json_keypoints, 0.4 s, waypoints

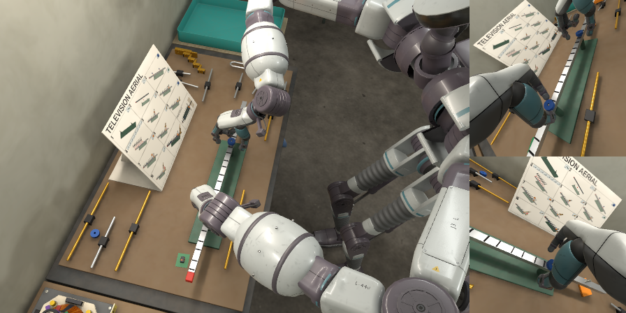R 597 -111 104, 1 1 -100, 90 -44 0, 42, tips 21 15 153, 22 100 155, 9 54 93. L 697 157 103, 0 -1 -100, -41 91 -1, 18, tips 21 -30 153, 23 -85 155, 9 -53 89. Base. Camera 730 688 1119, -11 -58 -80, -99 13 5
{"right": {"points": [595.9, -112.0, 224.0, 568.9, -96.9, 104.1, 624.3, -124.1, 104.0], "thumb": [21.1, 15.0, 152.7], "index": [21.6, 100.2, 154.7], "middle": [8.9, 54.0, 93.2]}, "left": {"points": [697.6, 158.7, 223.3, 689.1, 174.5, 103.2, 704.8, 139.5, 103.6], "thumb": [21.1, -30.4, 153.4], "index": [22.5, -84.8, 154.8], "middle": [8.9, -53.3, 88.9]}, "base": [0.0, 0.0, 0.000]}

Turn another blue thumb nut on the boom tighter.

{"right": {"points": [595.9, -112.0, 224.1, 570.1, -97.5, 104.1, 623.1, -123.5, 104.1], "thumb": [21.1, 17.2, 153.6], "index": [21.6, 98.5, 154.6], "middle": [8.9, 54.0, 93.4]}, "left": {"points": [697.6, 158.6, 223.4, 689.3, 173.9, 103.2, 704.6, 139.9, 103.6], "thumb": [21.4, -31.9, 152.8], "index": [22.2, -84.2, 154.8], "middle": [8.7, -54.5, 92.6]}, "base": [0.1, 0.1, 0.000]}
